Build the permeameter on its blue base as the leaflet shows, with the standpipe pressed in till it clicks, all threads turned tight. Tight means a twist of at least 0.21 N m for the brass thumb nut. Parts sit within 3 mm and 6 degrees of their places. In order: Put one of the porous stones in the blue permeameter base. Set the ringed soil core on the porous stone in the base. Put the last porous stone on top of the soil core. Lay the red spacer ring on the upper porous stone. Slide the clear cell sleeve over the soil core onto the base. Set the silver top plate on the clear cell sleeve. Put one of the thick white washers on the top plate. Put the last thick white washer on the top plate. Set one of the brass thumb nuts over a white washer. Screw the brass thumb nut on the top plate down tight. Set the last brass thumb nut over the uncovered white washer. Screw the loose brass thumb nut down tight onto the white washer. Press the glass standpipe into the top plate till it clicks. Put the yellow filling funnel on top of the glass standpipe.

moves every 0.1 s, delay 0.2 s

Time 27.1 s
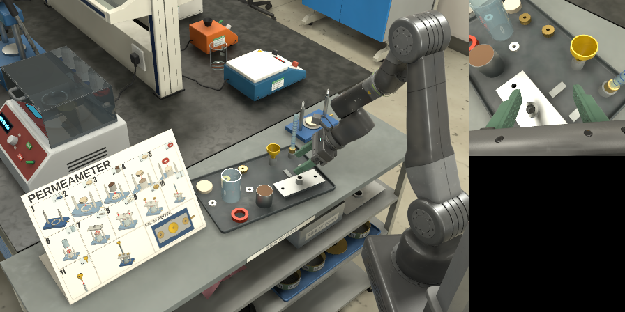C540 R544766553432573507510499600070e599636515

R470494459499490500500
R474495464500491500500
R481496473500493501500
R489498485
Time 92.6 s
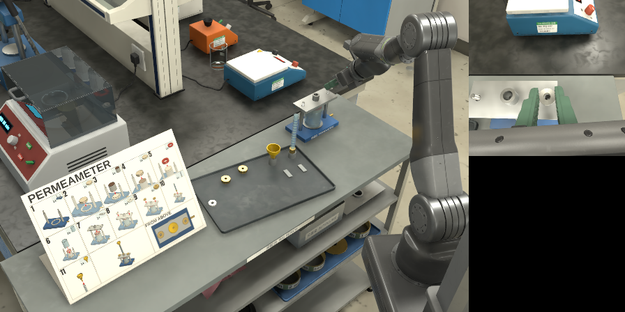C540 R580746636452572549572500570021e612644534

R501508499
R500508499
R500506499
R501503499
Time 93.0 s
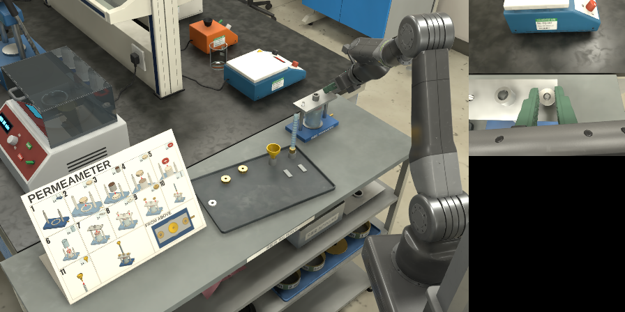C540 R580750636452572550572500570021e612645536

hold
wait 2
R500499499500500500512
hold
hold
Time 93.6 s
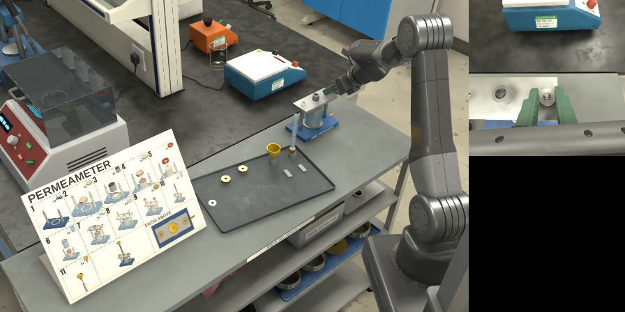C540 R580751636452572550572500570021e612646536

hold
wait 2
R502495496
R506487491
R501478482501498500500
